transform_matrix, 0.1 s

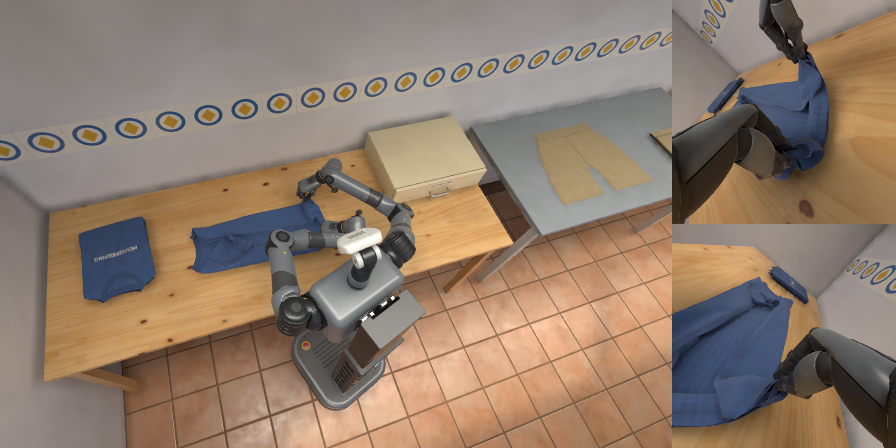R 588 -181 914, 3 9 -100, 44 89 9, 0, tips 14 40 124, 24 48 124, 6 53 125, -13 48 121. L 398 -172 863, 6 4 -100, -80 -59 -8, 0, tips 15 -38 123, 24 -51 125, 6 -51 125, -13 -48 121. Base. Camera -190 380 2379, 35 -35 -87, -60 -79 8
right matrix: -0.898 0.439 0.033 0.588 0.440 0.894 0.088 -0.181 0.010 0.094 -0.996 0.914; gripper: 0.000; thumb: 0.014 0.040 0.124; index: 0.024 0.048 0.124; middle: 0.006 0.053 0.125; ring: -0.013 0.048 0.121
left matrix: 0.592 -0.804 0.064 0.398 -0.806 -0.590 0.040 -0.172 0.006 -0.076 -0.997 0.863; gripper: 0.000; thumb: 0.015 -0.038 0.123; index: 0.024 -0.051 0.125; middle: 0.006 -0.051 0.125; ring: -0.013 -0.048 0.121
base: 0.000 0.000 0.000

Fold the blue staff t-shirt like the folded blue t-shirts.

right matrix: -0.898 0.439 0.032 0.588 0.440 0.893 0.088 -0.181 0.010 0.093 -0.996 0.914; thumb: 0.022 0.077 0.104; index: 0.022 0.027 0.113; middle: 0.006 0.042 0.119
left matrix: 0.594 -0.801 0.074 0.403 -0.804 -0.593 0.042 -0.156 0.010 -0.085 -0.996 0.884; thumb: 0.022 -0.072 0.105; index: 0.022 -0.027 0.113; middle: 0.006 -0.040 0.119; ring: -0.012 -0.048 0.121
